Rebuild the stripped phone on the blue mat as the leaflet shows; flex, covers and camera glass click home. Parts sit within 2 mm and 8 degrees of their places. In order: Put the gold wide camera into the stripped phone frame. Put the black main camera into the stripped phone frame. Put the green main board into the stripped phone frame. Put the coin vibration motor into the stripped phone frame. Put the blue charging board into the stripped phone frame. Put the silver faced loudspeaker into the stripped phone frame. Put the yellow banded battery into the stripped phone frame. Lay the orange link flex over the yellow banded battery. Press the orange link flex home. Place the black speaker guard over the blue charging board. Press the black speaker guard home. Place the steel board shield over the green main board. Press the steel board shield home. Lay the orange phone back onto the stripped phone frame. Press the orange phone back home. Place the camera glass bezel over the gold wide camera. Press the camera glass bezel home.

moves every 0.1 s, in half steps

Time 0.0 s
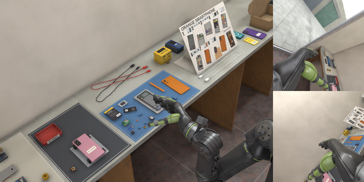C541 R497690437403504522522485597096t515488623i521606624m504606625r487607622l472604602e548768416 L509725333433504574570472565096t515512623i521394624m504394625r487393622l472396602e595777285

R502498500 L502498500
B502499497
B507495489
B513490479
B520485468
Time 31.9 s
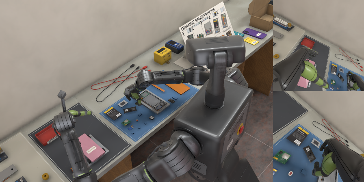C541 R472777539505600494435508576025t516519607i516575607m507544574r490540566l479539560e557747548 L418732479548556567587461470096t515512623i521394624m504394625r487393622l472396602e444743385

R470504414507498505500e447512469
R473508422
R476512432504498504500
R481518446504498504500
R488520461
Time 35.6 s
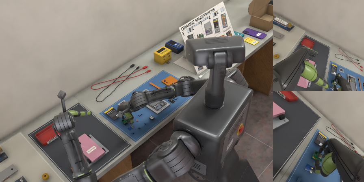C541 R463784517501600501434500575015t517525607i517567608m507544567r490540559l479540553e543753536 L418732479548556567587461470096t515512623i521394624m504394625r487393622l472396602e444743386

hold
Rm500501498r500501499l500501499
R504496502
R509488509r499502499
R514480521e512486519
R521480536e523484528
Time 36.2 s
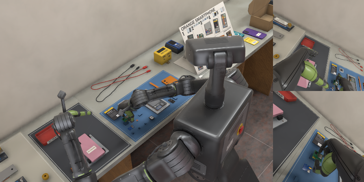C541 R464781519502600501434500575015t517525607i517567608m507545564r490542557l478541552e544751538 L418732479548556567587461470096t515512623i521394624m504394625r487393622l472396602e444743385

R529482552e537486533
R538484569498500500500e554486539
R544488580e566484542
R548494586e572484540
R548496588498500500500e576482535
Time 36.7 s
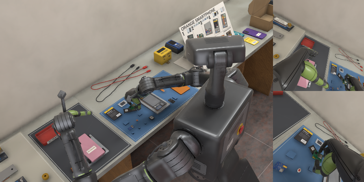C541 R474778537501600500434501575015t517525607i517567608m507545564r490542557l478541552e559747548 L418732479548556567587461470096t515512623i521394624m504394625r487393622l472396602e445743385

R548500590e575480531
R546504588e573480525
R544508580e564482518
R538512569498500500500e553484513
R529516554
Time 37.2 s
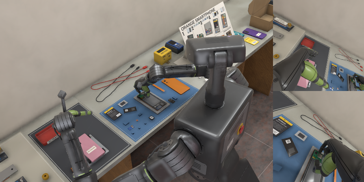C541 R486780560501600498434503575015t517525607i517567608m507545564r490542557l478541552e578742555 L418732479548556567587461470096t515512623i521394624m504394625r487393622l472396602e444743385

R522518540
R514514521
R507510507
R502506502
hold
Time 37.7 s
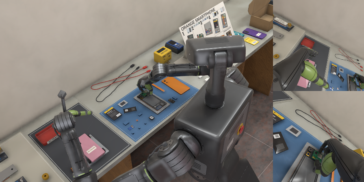C541 R490784566501600498434503575015t517525607i517567608m507545564r490542557l478541552e582742555 L418732479548556567587461470096t515512623i521394624m504394625r487393622l472396602e444743386

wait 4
R500496496
hold
hold
hold
R502502500
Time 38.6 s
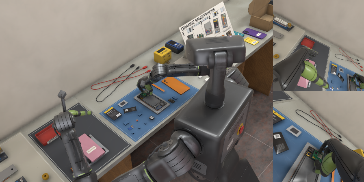C541 R489784566501600498434503575015t517525607i517567608m507545564r490542557l478541552e582742555 L418732479548556567587461470096t515512623i521394624m504394625r487393622l472396602e444743386

R502506500500500502500
R502508500
R502504500
hold
hold
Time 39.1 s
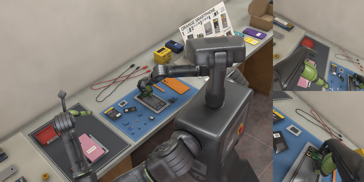C541 R489786566500600498434502575015t517525607i517567608m507545564r490542557l478541552e582742554 L418732479548556567587461470096t515512623i521394624m504394625r487393622l472396602e444743386

hold
hold
R502500500
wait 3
R502502500t500503498i500497499
Rt500501500i500499500
Rt500499500i500501500
Rt500496500i500503500
Rt499494501i499505500
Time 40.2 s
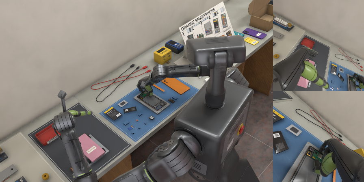C541 R489786566500600498434502575016t517525607i518567607m507545564r490542557l478541552e583742554 L418732479548556567587461470096t515512623i521394624m504394625r487393622l472396602e444743386

Rt499495500
Ri499504501
Ri500504501
hold
R500496500i499504501
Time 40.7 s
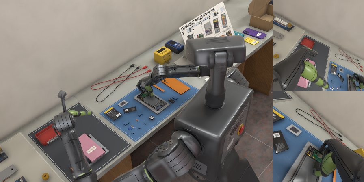C541 R490786566500600498434502575023t516520607i517572607m507545564r490542557l478541552e583742554 L418732479548556567587461470096t515512623i521394624m504394625r487393622l472396602e444743386

R500490500t500501500i499501501m500499503r500500502l500500502
R502484498m500499505
R502482498i500499500m500500506r501497504l500500503
Rm500500506r500498504l501498504
Rm500500505r500499503
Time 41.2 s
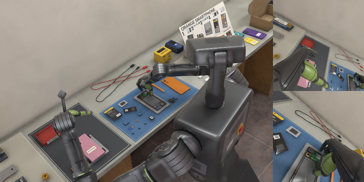C541 R489783566500600498434502575023t516521607i516573608m507544570r490540561l478541556e582742555 L418732479548556567587461470096t515512623i521394624m504394625r487393622l472396602e444743386

Rr500500502l500500502
Rr500500502l500500502
R502496498t501505500i501495500m499500501r500500503
R501488494r500500503l501499502
R499480486502500500500i501495500m500500501
